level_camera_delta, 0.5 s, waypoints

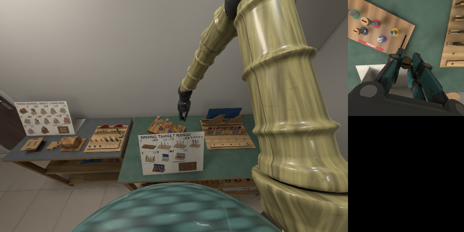R 69 625 603, 0 100 0, 96 0 -27, 19. Base. Camera 1665, 0 71 70, 100 0 0

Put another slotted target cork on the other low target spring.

R405558520500509500481 B500500500
